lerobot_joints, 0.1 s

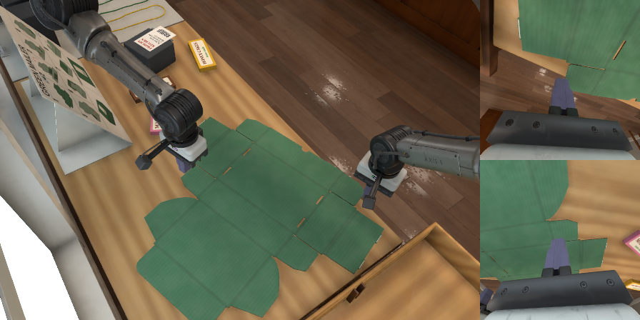R joints 19 29 -93 103 19 -73 91, 172 -87 114, 0 0 -100, -6 -100 0, 0. L joints 7 49 -115 98 -16 -51 112, -52 296 60, 0 0 -100, -7 -100 0, 0. Torso joints 732. Base. Camera 551 313 858, -50 -33 -80, -57 82 2
{"right_j1.pos": 19.4, "right_j2.pos": 29.4, "right_j3.pos": -93.5, "right_j4.pos": 103.2, "right_j5.pos": 18.5, "right_j6.pos": -73.5, "right_j7.pos": 91.0, "right_grip.pos": 0, "left_j1.pos": 6.8, "left_j2.pos": 49.0, "left_j3.pos": -114.9, "left_j4.pos": 97.6, "left_j5.pos": -15.6, "left_j6.pos": -50.6, "left_j7.pos": 112.3, "left_grip.pos": 0, "t1.pos": 732.0, "forward.pos": 0.0, "left.pos": 0.0, "turn_left.pos": 0.0}

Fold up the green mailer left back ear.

{"right_j1.pos": 15.9, "right_j2.pos": 35.2, "right_j3.pos": -95.2, "right_j4.pos": 104.8, "right_j5.pos": 13.9, "right_j6.pos": -68.9, "right_j7.pos": 93.5, "right_grip.pos": 0, "left_j1.pos": 7.1, "left_j2.pos": 48.2, "left_j3.pos": -115.3, "left_j4.pos": 95.9, "left_j5.pos": -15.6, "left_j6.pos": -49.8, "left_j7.pos": 113.0, "left_grip.pos": 0, "t1.pos": 732.8, "forward.pos": 0.0, "left.pos": 0.2, "turn_left.pos": 0.0}
